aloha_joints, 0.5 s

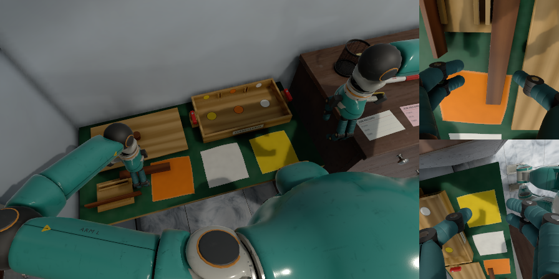R joints 83 69 -54 139 102 -96 -81, 290 -173 219, 0 0 -100, -98 17 0, 45, tips 0 -32 145, 12 31 146, -12 31 146. L joints 68 88 -81 110 -93 64 36, 385 394 42, 0 0 -100, 100 -4 0, 64, tips 0 41 140, 12 -40 141, -12 -40 141. Torso joints 480. Base. Camera 20 238 814, 47 -11 -87, -27 -96 -3
[1.188, 1.540, -1.417, 1.927, -1.622, 1.113, 0.630, 0.50, 0.000, 0.041, 0.140, 0.012, -0.040, 0.141, -0.012, -0.040, 0.141, 1.449, 1.205, -0.940, 2.424, 1.783, -1.668, -1.412, 0.36, 0.000, -0.032, 0.145, 0.012, 0.031, 0.146, -0.012, 0.031, 0.146, 0.480, 0.000, 0.000, 0.000]

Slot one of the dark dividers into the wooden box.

[1.160, 1.514, -1.427, 1.908, -1.650, 1.083, 0.638, 0.51, 0.000, 0.041, 0.140, 0.012, -0.040, 0.142, -0.012, -0.040, 0.141, 1.449, 1.205, -0.940, 2.425, 1.784, -1.668, -1.412, 0.36, 0.000, -0.032, 0.145, 0.012, 0.031, 0.147, -0.012, 0.031, 0.147, 0.480, 0.000, 0.000, 0.000]
